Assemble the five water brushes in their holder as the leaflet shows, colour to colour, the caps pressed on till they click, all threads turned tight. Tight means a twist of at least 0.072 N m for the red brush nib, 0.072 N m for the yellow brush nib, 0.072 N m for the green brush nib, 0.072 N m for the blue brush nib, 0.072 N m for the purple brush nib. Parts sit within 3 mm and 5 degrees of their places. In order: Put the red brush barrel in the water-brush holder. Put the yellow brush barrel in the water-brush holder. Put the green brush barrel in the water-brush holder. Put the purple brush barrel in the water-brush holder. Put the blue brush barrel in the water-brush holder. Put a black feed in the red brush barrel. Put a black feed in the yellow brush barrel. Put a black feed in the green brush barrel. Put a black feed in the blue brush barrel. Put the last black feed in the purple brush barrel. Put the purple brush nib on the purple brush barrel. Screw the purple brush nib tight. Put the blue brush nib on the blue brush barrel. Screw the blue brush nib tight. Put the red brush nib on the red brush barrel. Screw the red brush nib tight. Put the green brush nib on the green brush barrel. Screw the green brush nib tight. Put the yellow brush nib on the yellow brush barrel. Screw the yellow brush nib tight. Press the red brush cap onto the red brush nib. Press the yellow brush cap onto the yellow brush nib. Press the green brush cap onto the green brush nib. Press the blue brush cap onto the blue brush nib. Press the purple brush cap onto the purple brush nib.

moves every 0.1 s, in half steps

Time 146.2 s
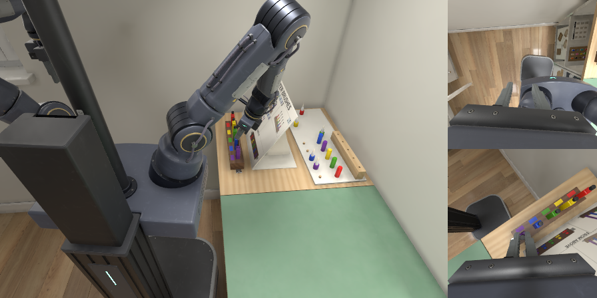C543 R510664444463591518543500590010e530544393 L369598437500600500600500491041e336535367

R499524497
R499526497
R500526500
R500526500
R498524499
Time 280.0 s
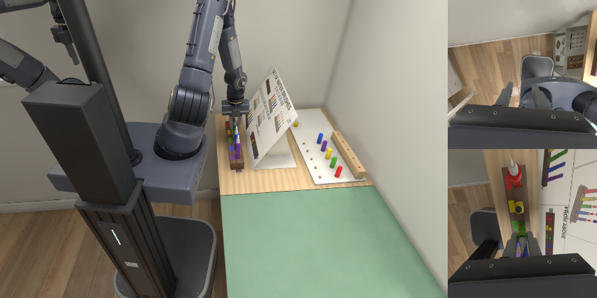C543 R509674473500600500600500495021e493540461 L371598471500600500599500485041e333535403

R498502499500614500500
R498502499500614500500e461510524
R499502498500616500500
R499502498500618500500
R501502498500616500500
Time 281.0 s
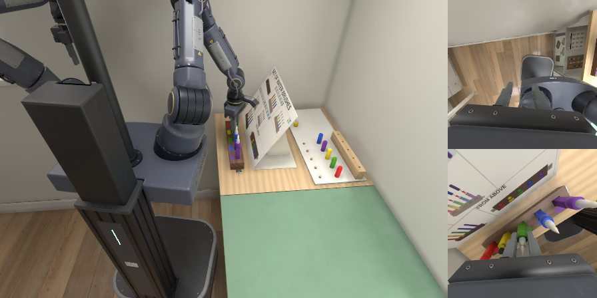C543 R508675473500600500455500411021e471547473 L371598471500600500599500485041e333535403

R501502498500614500500e456530527
R501502498500616500500
R499502498500614500500
R499502498500616500500e466528517
R499502498500616500500
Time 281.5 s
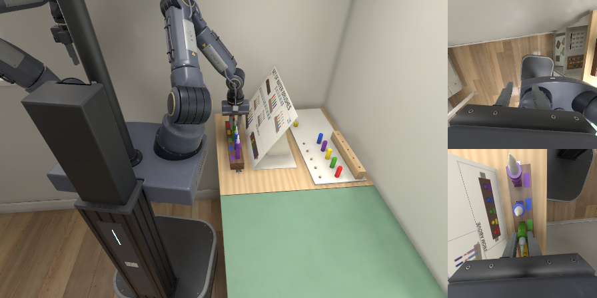C543 R509675473500600501400500504021e462554478 L371598471500600500599500485041e333535403

R501502498500616500500e470528516
R501502498499612502500
R499502498499602502500
R499502498500586500500e479520508
R499502498500570500500
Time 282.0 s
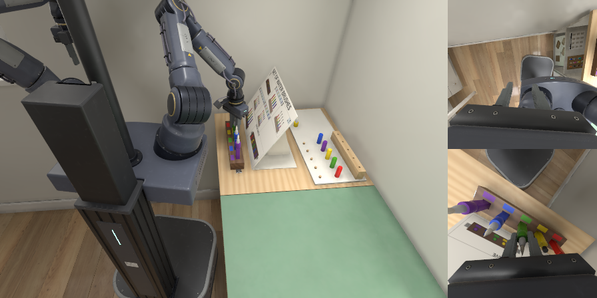C543 R509675473500600500440500580022e456559481 L371599471500600500599500485041e333535403

R499502498500558500500
R500502500500542500500
R501500498500532500500
hold
hold
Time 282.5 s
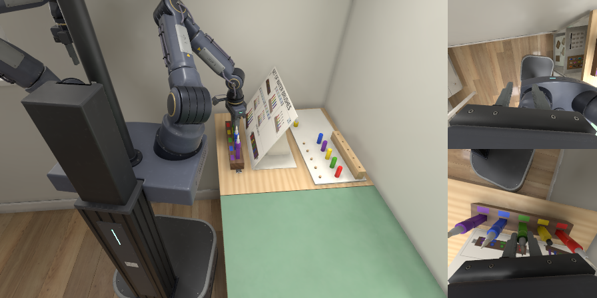C543 R509675473501600500464500593021e454561481 L371598471500600500599500485041e333535403

R499500498500504500500
hold
hold
R501500498500500500513
hold
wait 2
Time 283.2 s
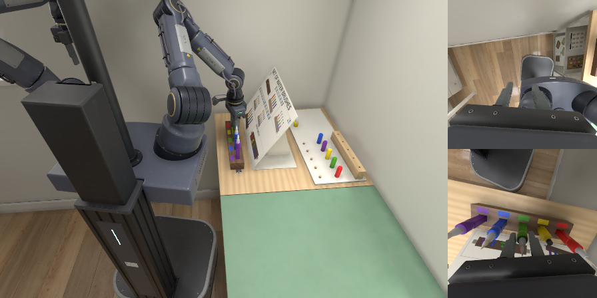C543 R509675473501600500465500594026e454561481 L370598471500600500599500485041e333535403

hold
hold
R501496498
R499480498
R499462498
R501450498e478474475
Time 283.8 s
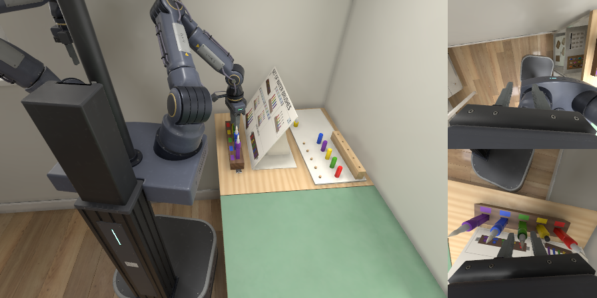C543 R508670473501600500465500594034e452558479 L371598471500600500599500485041e333535403

R501446498e475476472
R501444498e476476470
R502440499500496500504e479472466
R511432499500474500500e486464462
R519426499502450499500e495456455
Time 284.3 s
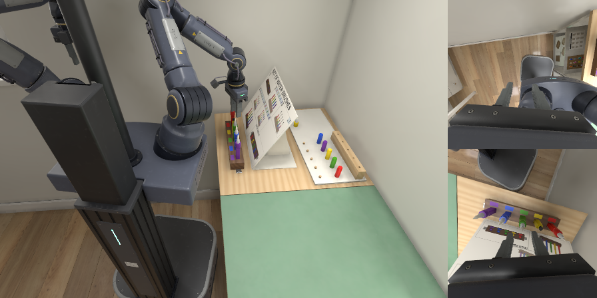C543 R509655473501600500458500591038e446550470 L370598471500600500599500485041e333535403

R527420500503434497500e504448445
R529420500503424497500e514444440
R535426502503422497500e528446444
R542434506503420497500
R550444513503420497500
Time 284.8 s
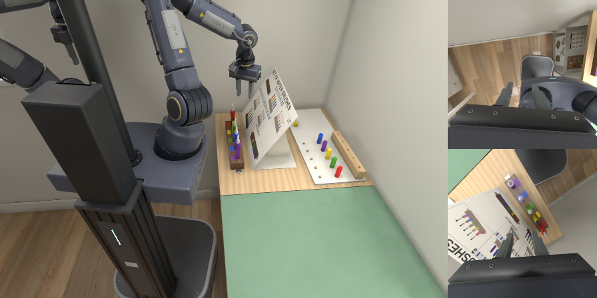C543 R519634474502600505408500538038e452536455 L370598471500600500599500485041e333535403

R557452517502422499500
R566460522502422501500
R573470526502422501500
R580478533502422501500
R589484537501422498500
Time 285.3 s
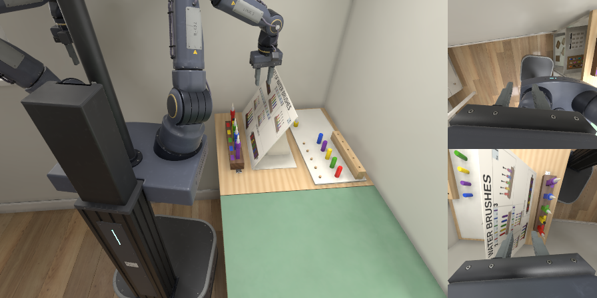C543 R536626481498600506404500474038e474530449 L371598471500600500599500485041e333535403

R595492539501424498500
R598498542500422500500
R602504543500422500500
R602512543501422498500
R595518544501420498500e580566547
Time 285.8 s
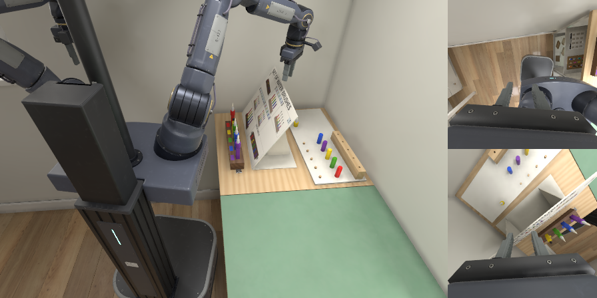C543 R564626493495600503450500413038e499540458 L371598471500600500599500485041e333535403

R585524538501422498500e573570541
R577532536501420498500
R567538533501420496500
R552544528501424496500
R539550524501426496500
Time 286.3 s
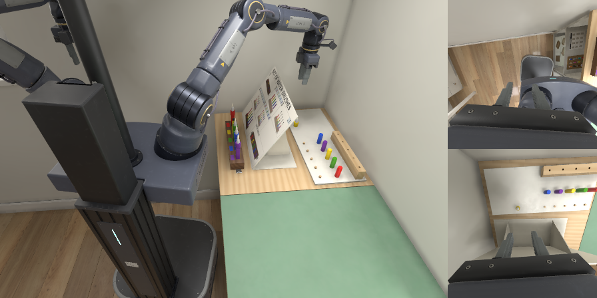C543 R582636502496600499519499402038e517558466 L371598471500600500599500485041e333535403

R524560518504426495500
R514572515504428495500
R505596512503432497500
R502614509503442497500
R501622504501458496500e516558522
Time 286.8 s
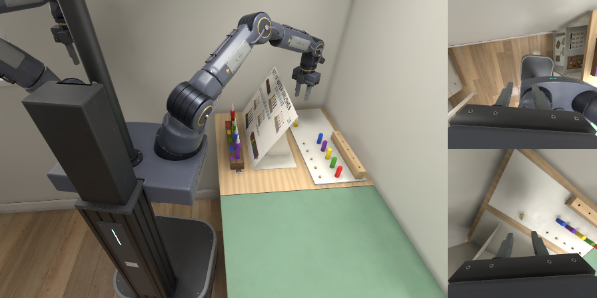C543 R585661506499600500571500430038e524570469 L371598471500600500599500485041e333535403

R499616502501474498500e515562521
R498594501501486498500e512554516
R498566499
R499532498
R499508498
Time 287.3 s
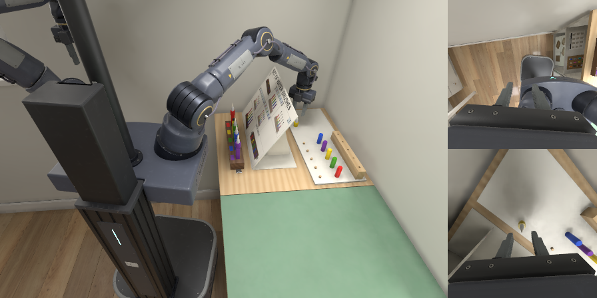C543 R585680507500600500577500436038e526582472 L371598471500600500599500485041e333535403

R498498499
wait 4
R498496499
hold
hold
hold
R501514498502500501500
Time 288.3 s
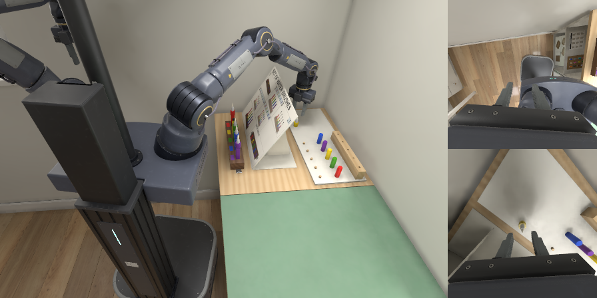C543 R585680507500600500577500436038e526582472 L371598471500600500599500485041e333535403

R500530500
R500540500
R500540500
R499544498
R498542499
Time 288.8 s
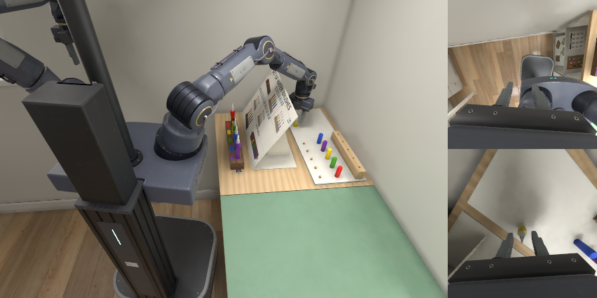C543 R585691507500600500577500436038e529589473 L371598471500600500599500485041e333535403

R498536499
R499532498500500500477
R501518498
R498508499
R498500499
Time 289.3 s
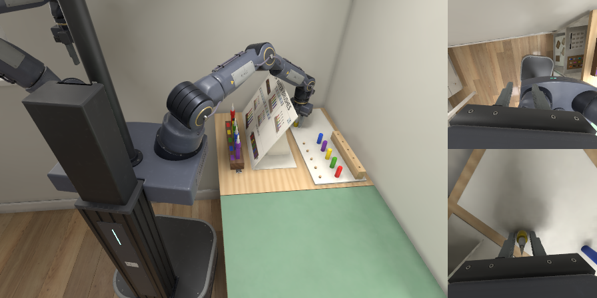C543 R585697507500600500577500436031e530595473 L371598471500600500599500485041e333535403

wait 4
R498496499500500500490
hold
hold
hold
R499480498500498500500
R497456495500494500500
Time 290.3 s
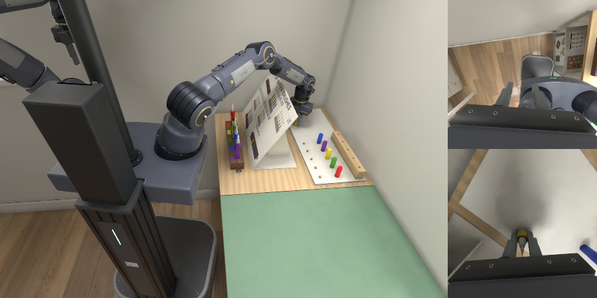C543 R585695507500600500578500437021e529594473 L371598471500600500599500485041e333535403

R495428490497480503500
R491408481492462506500
R489392474488446507500
R486384469484436506500e476428491
R485378466482432505500e469426491
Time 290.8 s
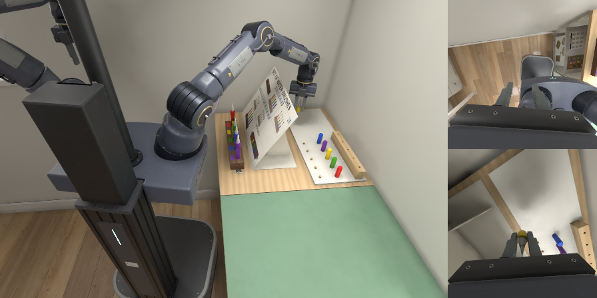C543 R583672502497600492595500470021e526577470 L371598471500600500599500485041e333535403

R486378464482430503500
R484380464483428501500
R481382465485426500500
R473386467490426499500
R464392466496424499500
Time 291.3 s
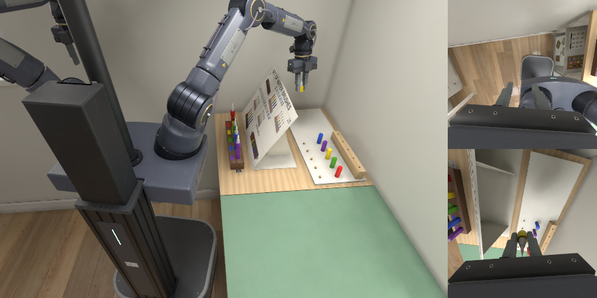C543 R578638493509598480591500541021e516554462 L371598471500600500599500485041e333535403

R451404468504426501500
R435416472508428507500
R416442475516434517500
R396468477519438527500
R384498482518436531500
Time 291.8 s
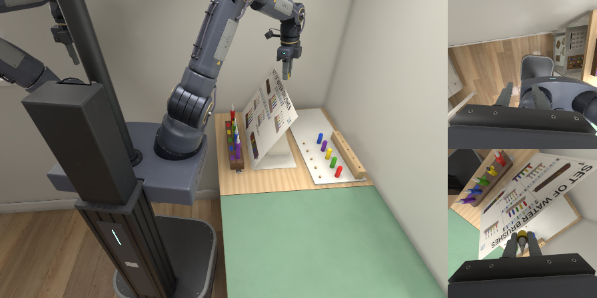C543 R557622486503600498549500587021e507533437 L371598471500600500599500485041e333535403

R381524487512432529500
R385546492506428521500
R397560496503428511500
R404572498501428504500
R411580502501426498500e495506532
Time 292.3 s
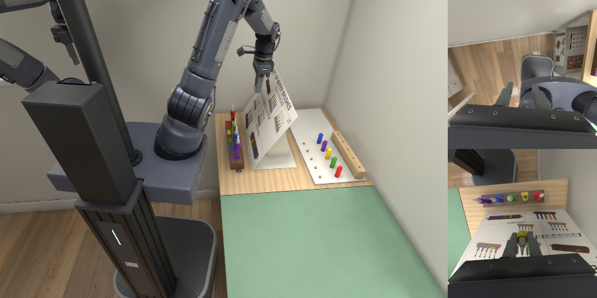C543 R529638484491600499485500599021e506530430 L371598471500600500599500485041e333535403

R417584506502426494500
R422588508502428492500
R427592507505430491500
R435586507506438494500
R451572504506454495500
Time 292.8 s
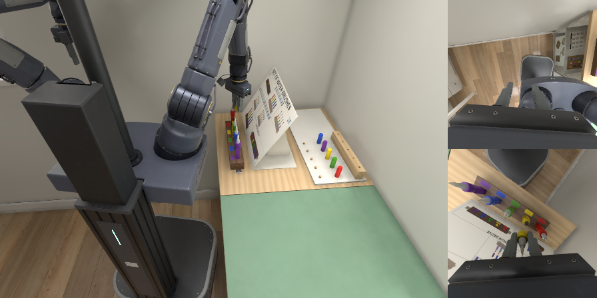C543 R510661487499600498430501571021e505535445 L371598471500600500599500485041e333535403

R472552502505472497500
R487526500502488499500
hold
hold
R501498498
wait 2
R500500500
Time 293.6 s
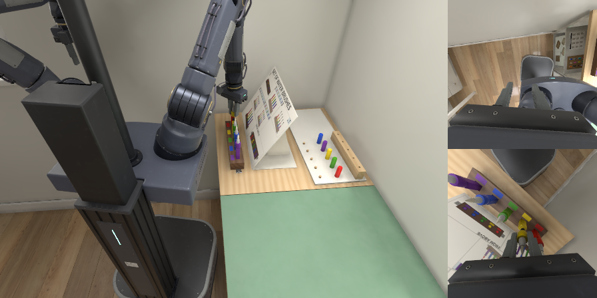C543 R507666487500600500424500565021e504538451 L371598471500600500599500485041e333535403

hold
R501500498
hold
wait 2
R500504500500470500500
R500508500500438500500
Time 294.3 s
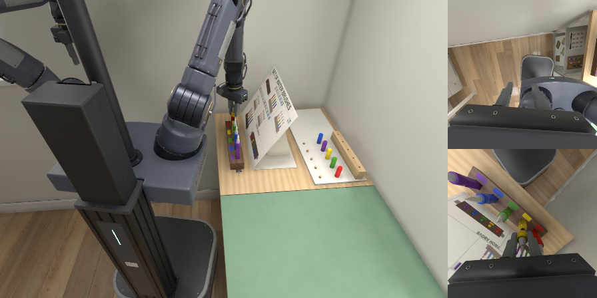C543 R507667487500600500420500559021e505539451 L371598471500600500599500485041e333535403

R502512499501424502500e540518493
R501514498501428502500e552524487
R501518498502454501500e542524494
R500520500500480500500e523520507
R498520499e513516512
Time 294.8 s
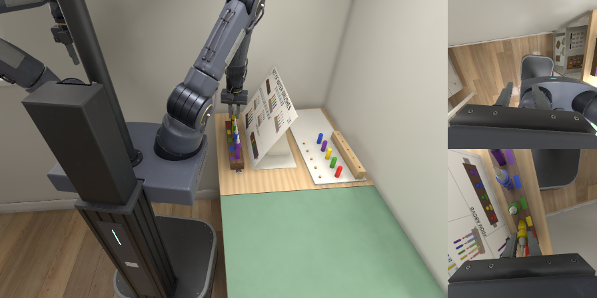C543 R508671488499600500401499513021e515544450 L371598471500600500599500485041e333535403

R501524498500506500500e512518514
R503524497500536500500e503514518
R501506498500566500500e488500513
R501502498501594498500
R501502498501610498500
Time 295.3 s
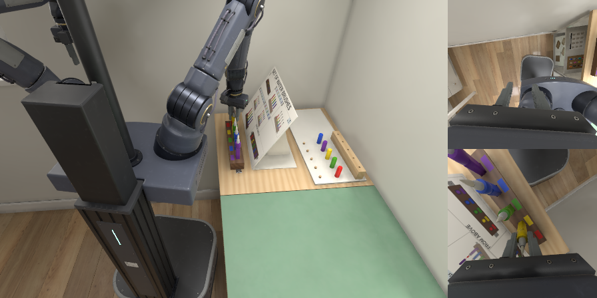C543 R508674487499600500415499553021e514545453 L371598471500600500599500485041e333535403

R501502498500616500500
R501502498500618500500
R501502498500618500500
R499502498500620500500
R499504498500620500500
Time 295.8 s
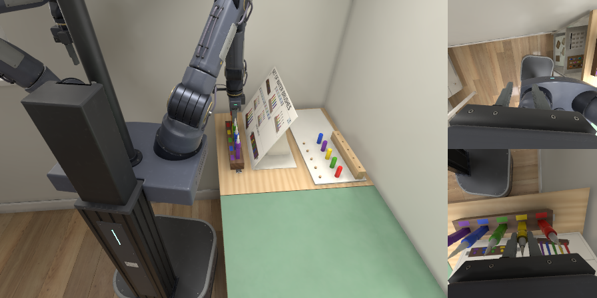C543 R508674487500600500495500600021e505542458 L371598471500600500599500485041e333535403

R499504498500618500500e455498524
R498502499500620500500
R498502499500618500500
R498504499500620500500
R498504499500620500500
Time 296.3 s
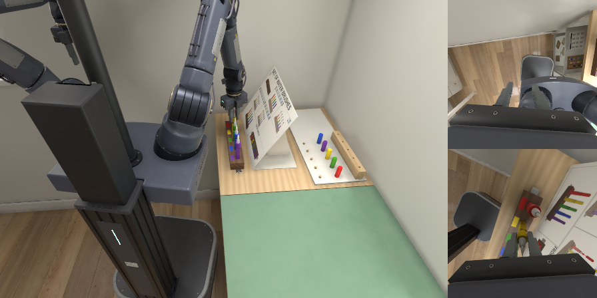C543 R508674487500600500585500553021e494542463 L371598471500600500599500485041e333535403

R498504499500620500500
R500504500500620500500
R500504500500618500500
R500504500500620500500
R500504500500618500500e453514525
